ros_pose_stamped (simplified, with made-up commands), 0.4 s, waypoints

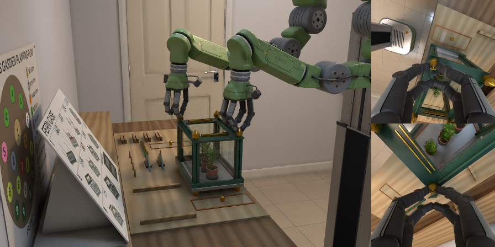R 671 -63 227, 7 -5 -100, 62 79 0, 10, tips 18 -13 146, 18 13 146, -18 6 143, -18 -5 143. L 523 152 228, 3 -8 -100, 96 28 0, 8, tips 19 12 146, 18 -12 146, -18 -4 143, -18 6 144. Base. Camera 942 1194 550, -23 -93 -27, -97 24 -1
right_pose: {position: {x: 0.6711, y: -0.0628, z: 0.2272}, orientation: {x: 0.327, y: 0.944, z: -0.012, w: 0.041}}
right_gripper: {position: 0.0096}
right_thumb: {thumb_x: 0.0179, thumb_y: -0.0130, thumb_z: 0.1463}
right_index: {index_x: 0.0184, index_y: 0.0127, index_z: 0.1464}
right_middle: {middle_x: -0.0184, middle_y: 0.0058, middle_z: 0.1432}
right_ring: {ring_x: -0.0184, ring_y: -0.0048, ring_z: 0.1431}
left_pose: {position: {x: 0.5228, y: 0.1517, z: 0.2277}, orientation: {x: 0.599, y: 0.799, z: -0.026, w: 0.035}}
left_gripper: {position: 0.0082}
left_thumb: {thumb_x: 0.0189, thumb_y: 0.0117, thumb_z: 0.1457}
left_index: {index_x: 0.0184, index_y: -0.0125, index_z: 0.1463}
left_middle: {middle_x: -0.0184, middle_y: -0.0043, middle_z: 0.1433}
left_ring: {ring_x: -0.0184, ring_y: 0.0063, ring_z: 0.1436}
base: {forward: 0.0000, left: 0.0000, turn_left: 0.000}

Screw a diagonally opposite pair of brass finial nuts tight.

right_pose: {position: {x: 0.6568, y: -0.0695, z: 0.2242}, orientation: {x: 0.703, y: 0.710, z: -0.034, w: 0.029}}
right_gripper: {position: 0.0000}
right_thumb: {thumb_x: 0.0189, thumb_y: 0.0049, thumb_z: 0.1383}
right_index: {index_x: 0.0184, index_y: -0.0123, index_z: 0.1334}
right_middle: {middle_x: -0.0184, middle_y: -0.0102, middle_z: 0.1352}
right_ring: {ring_x: -0.0184, ring_y: 0.0120, ring_z: 0.1342}
left_pose: {position: {x: 0.5074, y: 0.1529, z: 0.2240}, orientation: {x: 0.886, y: 0.462, z: -0.037, w: 0.024}}
left_gripper: {position: 0.0006}
left_thumb: {thumb_x: 0.0189, thumb_y: -0.0033, thumb_z: 0.1387}
left_index: {index_x: 0.0184, index_y: 0.0110, index_z: 0.1340}
left_middle: {middle_x: -0.0184, middle_y: 0.0107, middle_z: 0.1353}
left_ring: {ring_x: -0.0184, ring_y: -0.0087, ring_z: 0.1356}
base: {forward: 0.0001, left: -0.0001, turn_left: 0.000}
